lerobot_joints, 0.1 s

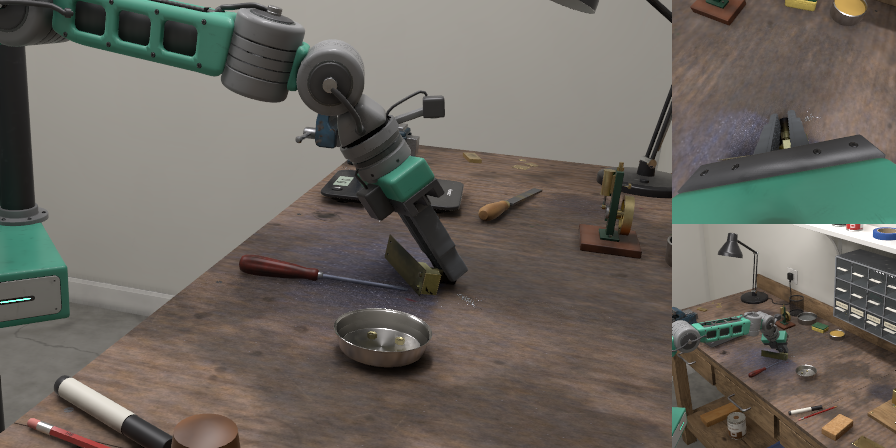R joints -42 27 34 43 -17 41 -24, 546 551 24, 25 52 -82, 97 -19 17, 16. Torso joints 422. Camera 1207 6 338, -82 48 -31, 49 87 6
{"j1.pos": -42.3, "j2.pos": 27.0, "j3.pos": 34.3, "j4.pos": 43.1, "j5.pos": -17.1, "j6.pos": 41.1, "j7.pos": -24.4, "grip.pos": 15, "t1.pos": 421.8}

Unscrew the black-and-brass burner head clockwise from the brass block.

{"j1.pos": -46.7, "j2.pos": 20.2, "j3.pos": 39.4, "j4.pos": 47.9, "j5.pos": -5.0, "j6.pos": 34.4, "j7.pos": -35.2, "grip.pos": 0, "t1.pos": 421.8}
